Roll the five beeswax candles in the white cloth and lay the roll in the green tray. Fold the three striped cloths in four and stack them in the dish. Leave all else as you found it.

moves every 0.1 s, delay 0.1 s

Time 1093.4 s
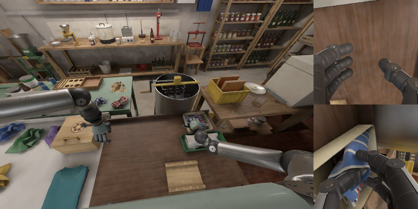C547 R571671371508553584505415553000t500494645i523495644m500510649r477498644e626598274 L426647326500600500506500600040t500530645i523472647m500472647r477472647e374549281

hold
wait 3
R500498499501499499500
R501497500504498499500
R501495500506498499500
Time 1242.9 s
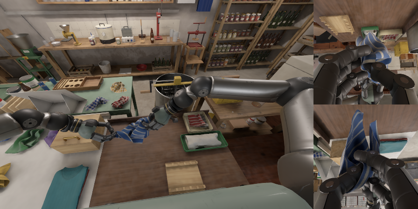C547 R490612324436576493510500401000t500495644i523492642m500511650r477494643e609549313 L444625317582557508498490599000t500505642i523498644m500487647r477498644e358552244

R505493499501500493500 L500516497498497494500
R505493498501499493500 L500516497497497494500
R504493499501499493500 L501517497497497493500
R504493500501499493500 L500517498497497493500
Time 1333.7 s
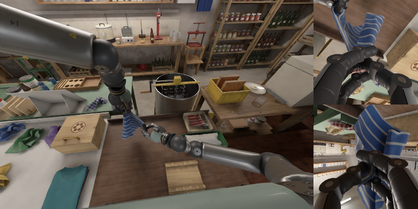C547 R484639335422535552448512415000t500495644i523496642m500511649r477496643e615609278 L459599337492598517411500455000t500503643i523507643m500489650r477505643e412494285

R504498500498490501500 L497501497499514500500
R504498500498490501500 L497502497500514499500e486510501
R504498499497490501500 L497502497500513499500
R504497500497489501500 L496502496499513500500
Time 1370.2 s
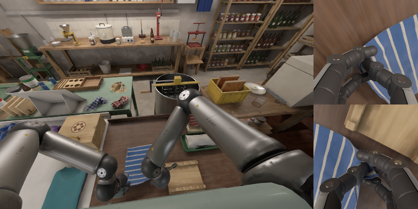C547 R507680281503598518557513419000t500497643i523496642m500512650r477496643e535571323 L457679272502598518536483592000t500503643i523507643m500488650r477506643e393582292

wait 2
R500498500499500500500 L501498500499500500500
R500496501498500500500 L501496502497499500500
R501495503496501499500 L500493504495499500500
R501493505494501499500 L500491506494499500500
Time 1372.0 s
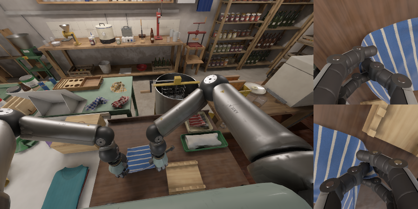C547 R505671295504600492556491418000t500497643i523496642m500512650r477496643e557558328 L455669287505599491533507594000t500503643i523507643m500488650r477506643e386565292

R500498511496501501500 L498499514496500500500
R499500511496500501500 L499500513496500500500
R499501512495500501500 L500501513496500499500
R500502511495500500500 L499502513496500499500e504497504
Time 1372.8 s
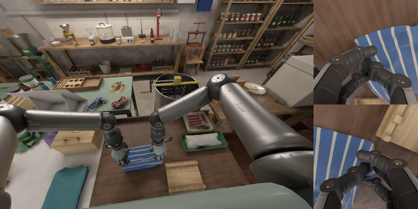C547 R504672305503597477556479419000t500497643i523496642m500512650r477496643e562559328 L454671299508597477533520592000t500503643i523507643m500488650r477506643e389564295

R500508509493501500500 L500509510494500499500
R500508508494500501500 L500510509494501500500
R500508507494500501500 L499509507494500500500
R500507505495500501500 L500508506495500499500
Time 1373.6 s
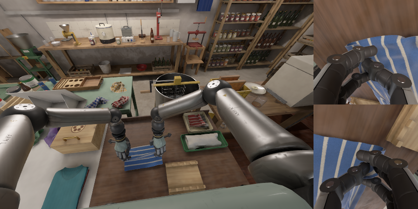C547 R503678311501592461555467423000t500497643i523496642m500512650r477496643e559564327 L453677306510592462533533588000t500503643i523507643m500488650r477506643e396569299

R501500499
L501499499
hold
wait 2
R500500500 L501500501
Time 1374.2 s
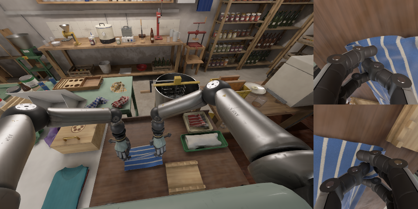C547 R503678311501592461555467423000t500497643i523496642m500512650r477496643e559564327 L453678306510592462533533588000t500503643i523507643m500488650r477506643e396569299

R500500502499501500500 L500501502499500500500
R500501504498501500500 L500501503498500500500
R500502506498500501500 L500502505498500500500
R500503507498500501500 L500503507498500500500
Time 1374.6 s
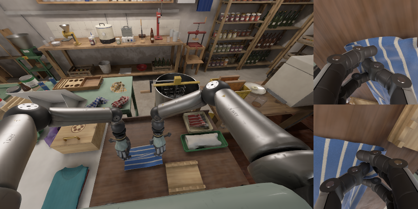C547 R503679312501591459555465424000t500497643i523496642m500512650r477496643e559565327 L453678308510591460533534588000t500503643i523507643m500488650r477506643e398569300

R500503509497500500500 L500503507497500499500
R500503509497500500500 L499503507497500499500
R499503508497500500500 L499504507497500500500
R500503508497501500500 L500504508497500500500
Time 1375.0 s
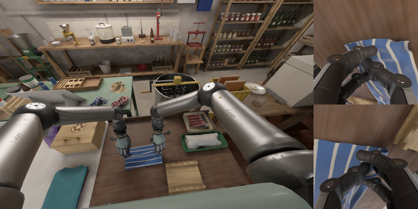C547 R502680316501589455555462425000t500497643i523496642m500512650r477496643e555567327 L452680311511589456534538586000t500503643i523507643m500488650r477506643e403571302

R500503508498501500500 L500503508497500500500
R500503508498500500500 L500503507498500500500
R500503509497500500500 L499503507498500500500
R500502509497500500500 L499503507497500500500
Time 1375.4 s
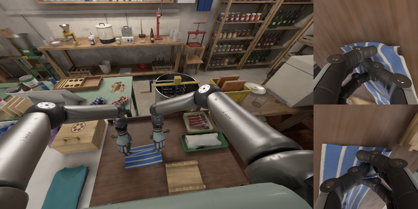C547 R502682320500587451554459427000t500497643i523496642m500512650r477496643e551569326 L452682315511587453534541584000t500503643i523507643m500488650r477506643e408572304

R500502509498500500500 L499503507497500500500
R500502508498500500500 L500503507498500500500
R500502506e488509497 L501502505499500500500
R500501504499500500500e490509497 L500501503499500500500
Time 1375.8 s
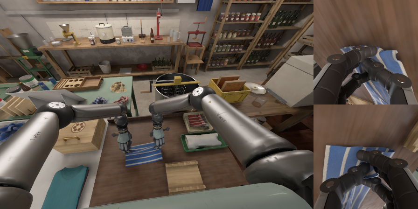C547 R502683324500585448554456428000t500497643i523496642m500512650r477496643e546571325 L451683318511585449534545583000t500503643i523507643m500488650r477506643e413574306

R500500502 L500500502499500500500
hold
hold
hold
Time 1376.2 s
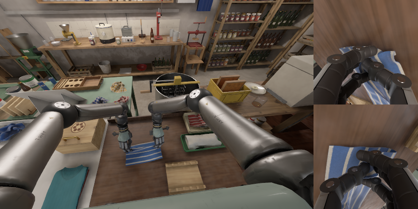C547 R501684325500585447554455429000t500497643i523496642m500512650r477496643e545572324 L451684319512585448534546582000t500503643i523507643m500488650r477506643e415574307

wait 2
R501498498 L500498498
R501497498501500500500 L500496497501500500500
R501495497503499499500 L500494496503500500500
R501493496504499499500 L501493496504500501500
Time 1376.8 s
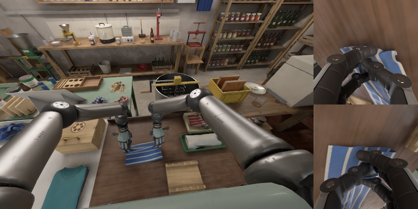C547 R501683325501586448554456428000t500497643i523496642m500512650r477496643e546571325 L451683319512585449534545583000t500503643i523507643m500488650r477506643e412573306

R501492495504500500500 L501492495504500501500
R501492495504500500500 L501491495504500500500
R501491496505500500500 L500490496505500500500
R501491497505499500500 L501489496506500501500
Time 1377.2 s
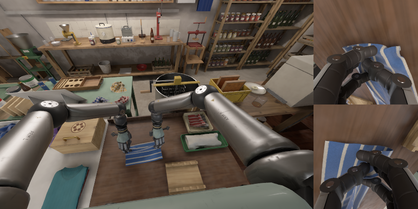C547 R501680324502589454554461426000t500497643i523496642m500512650r477496643e552567326 L451680318511589455534539585000t500503643i523507643m500488650r477506643e405570304

R501491497505499500500 L501489496505500501500
R500491497505500500500 L500490497505500500500
R500491499505500501500 L500491498505500500500
R500492499504500501500 L501492499504500501500
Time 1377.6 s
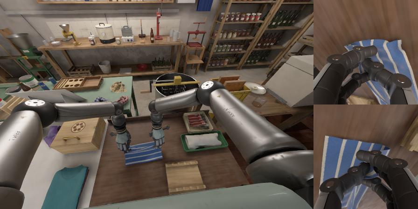C547 R502676324502592461555467423000t500497643i523496642m500512650r477496643e556563327 L451675317510592462533533588000t500503643i523507643m500488650r477506643e400566301

R501494499503500501500 L501493500503500501500
R501496499502500500500 L501495500502500500500
hold
hold
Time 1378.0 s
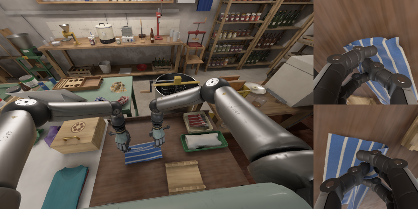C547 R501674324501594465555470422000t500497643i523496642m500512650r477496643e557562328 L451673317510594466533529590000t500503643i523507643m500488650r477506643e398565301

hold
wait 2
R501500500 L500499500
R501500501 L500500501
R501501503 L500501502
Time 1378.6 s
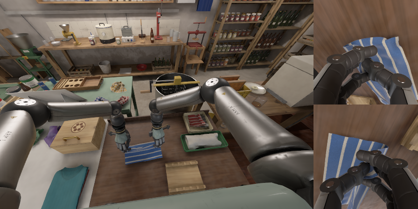C547 R501675324501594465555470422000t500497643i523496642m500512650r477496643e557562328 L451673317510594466533529590000t500503643i523507643m500488650r477506643e398565301

R500502504499500501500 L500502504499500500500
R500503505498500501500 L500503505498500500500
R501504505498500500500 L501504505498500500500
R501504505497501500500 L500505505497500500500
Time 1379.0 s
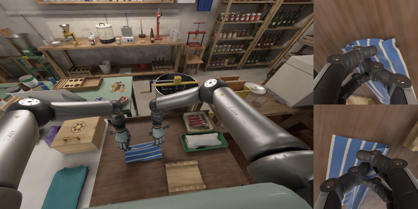C547 R501676326501593463555469423000t500497643i523496642m500512650r477496643e555564327 L451675319510593464533531589000t500503643i523507643m500488650r477506643e401566302

R500505504497501500500 L500505504497500500500
R500505503497500501500 L500505503497500500500
R500506503497500501500 L500506503497500500500
R501506503497500500500 L500507502497500500500
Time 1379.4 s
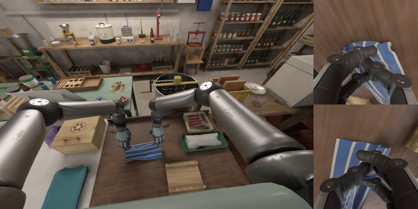C547 R501678328500591458555465424000t500497643i523496642m500512650r477496643e552566326 L451677322510591459534535587000t500503643i523507643m500488650r477506643e406569304

R501506502497500500500 L501507502497500500500
R500506501497500500500 L500507502497501500500
R500507501497500500500 L500507501497501500500
R501506500497500499500 L500506500497500500500
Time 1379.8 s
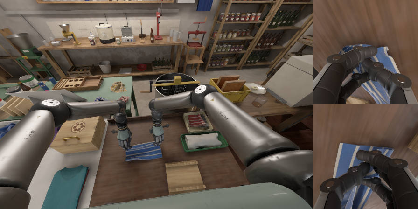C547 R501681329500589454555461426000t500497643i523496642m500512650r477496643e547570325 L450681323510589455534539585000t500503643i523507643m500488650r477506643e412572306

R501504500498500499500 L501505500497500500500
R500503500498500500500 L500503500
L501502500499500500500
R501500498
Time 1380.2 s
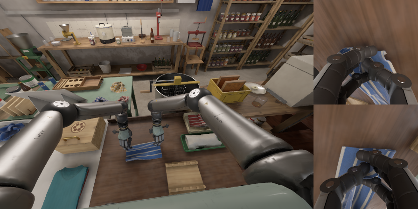C547 R501684330500587450555458428000t500497643i523496642m500512650r477496643e544572324 L450683323510587452534542584000t500503643i523507643m500488650r477506643e415573307

hold
R501500499
hold
L500499499
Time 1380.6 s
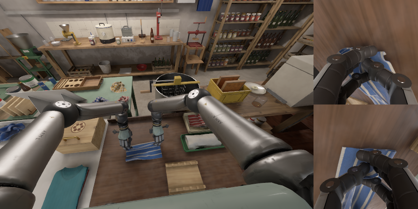C547 R501684330500587450555458427000t500497643i523496642m500512650r477496643e543572324 L451683323510587451534543584000t500503643i523507643m500488650r477506643e416574307

hold
hold
R501499498 L501499498
L501499497
R501499498499500500500 L501499495
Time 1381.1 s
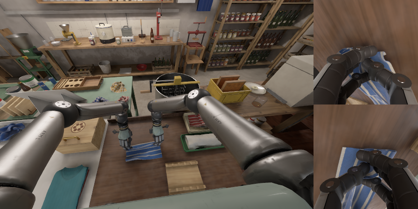C547 R501684330500587450555458427000t500497643i523496642m500512650r477496643e544572324 L451683323510587451534543584000t500503643i523507643m500488650r477506643e416574307

L500500494499499500500
R501499497 L500500494
R501499497499500499500 L501499494499500499500
L501499495
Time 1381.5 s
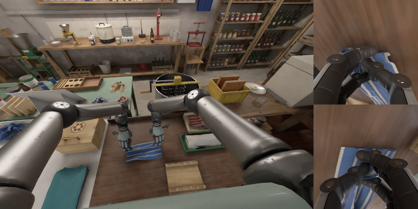C547 R501684329501586449554457428000t500497643i523496642m500512650r477496643e542573324 L451683321511586450534544583000t500503643i523507643m500488650r477506643e414574306

R501499497 L501499495499500500500
L501499495
hold
R501499499500501500500 L501499498
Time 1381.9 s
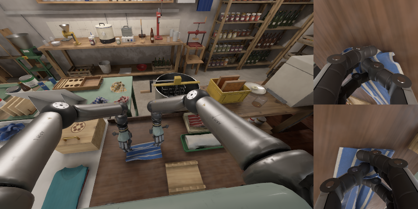C547 R501684329501586449554456428000t500497643i523496642m500512650r477496643e542573324 L451684320511586450534544583000t500503643i523507643m500488650r477506643e414574306

hold
R501499498
hold
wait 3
R501498498 L500497498501500500500
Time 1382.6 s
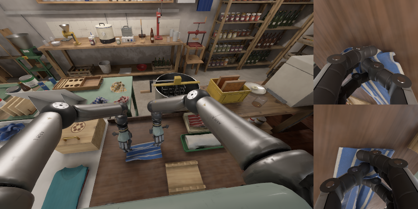C547 R501684329501586449554456428000t500497643i523496642m500512650r477496643e543573324 L451684320511586450534544583000t500503643i523507643m500488650r477506643e414574306

R501496497501500500500 L500495498502500500500
R501495496503500500500 L501494497503500500500
R501494496504499500500 L501493496503500500500
R501492495504499500500 L501491495504500501500
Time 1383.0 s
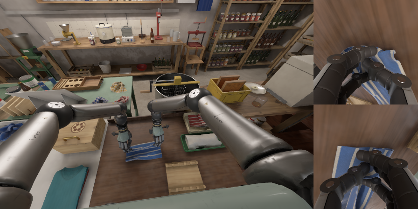C547 R501683328501587451554458427000t500497643i523496642m500512650r477496643e546570325 L451682319511587452534542584000t500503643i523507643m500488650r477506643e410572305

R502491495504500500500 L500489496505500501500
R501491494505500500500 L500489496505500500500
R501491495505500500500 L501489495505500500500
R501492494505500501500 L501490495505500501500
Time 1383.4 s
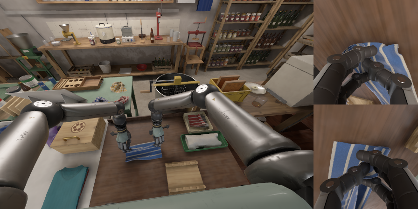C547 R501679326502590457555463425000t500497643i523496642m500512650r477496643e552566326 L451678318511590459534536587000t500503643i523507643m500488650r477506643e403569302

R501492493505499501500 L501490494505500501500
R501493493505499500500 L501491492505500500500
R501493492504500500500 L502492491505500500500
R501494491504500500500 L502493491504500501500e493494496
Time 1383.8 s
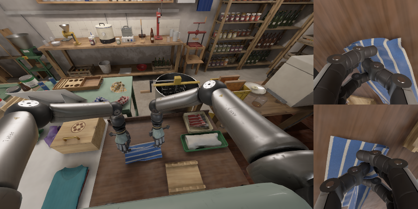C547 R501676324501593464555470422000t500497643i523496642m500512650r477496643e557563327 L451674315510593466533529590000t500503643i523507643m500488650r477506643e397566300

R501494491504500500500 L501493490504500501500e493493497
R501495492504500500500 L502494490504500500500
R502495492504500500500 L501495490504500500500
R501495491504500500500 L502495490504500500500
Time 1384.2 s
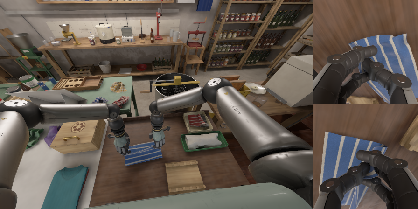C547 R502674321501595470555475421000t500497643i523496642m500512650r477496643e560561328 L452671312509595472533524591000t500503643i523507643m500488650r477506643e393563297

R501497491503500500500 L502496490503500500500
R502499492502500500500 L501499491502500501500
R502501493 L501502493
R502502495 L501503495
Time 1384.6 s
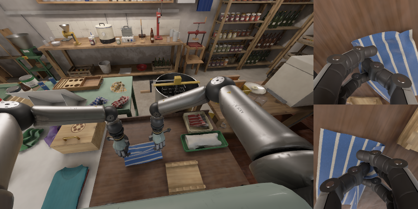C547 R502673318501597474555478420000t500497643i523496642m500512650r477496643e562561328 L452671308508597476533520592000t500503643i523507643m500488650r477506643e391564296

R501502497 L501502496499500500500
R501501498
hold
hold
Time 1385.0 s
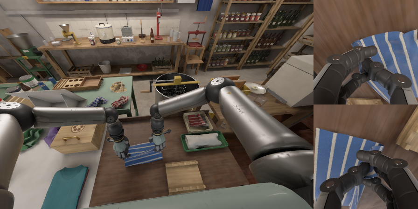C547 R502674317501597474555478420000t500497643i523496642m500512650r477496643e562562328 L452672307508596475533521592000t500503643i523507643m500488650r477506643e391564296

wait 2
R500499500499500500500 L500500501
R500499502 L500500502499500500500
R500499503499500500500 L501500503
R500500504498500500500 L501501505498500499500
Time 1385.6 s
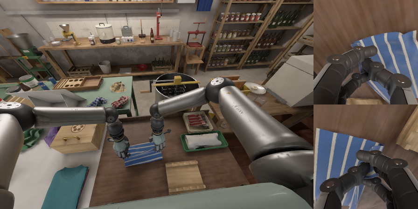C547 R502674318501596473555477420000t500497643i523496642m500512650r477496643e561562328 L452672308508596474533522592000t500503643i523507643m500488650r477506643e392564297

R500500506497500501500 L500501507498500499500
R500500506497500501500 L500501508498500500500
R500500507498500500500 L500501508497500500500
R500500506498500500500 L500501508497500500500
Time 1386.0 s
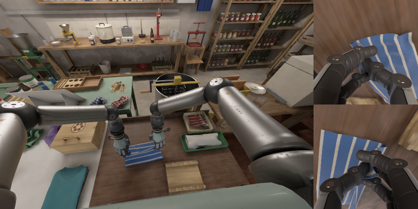C547 R502674320501595469555474421000t500497643i523496642m500512650r477496643e560562328 L452673311509595471533525591000t500503643i523507643m500488650r477506643e394565298

R500501506497500500500 L500502508497500500500
R500501506497500500500 L499502507498500500500
R500502506497500500500 L499503507498500500500
R500502506497500500500 L500503507497500500500
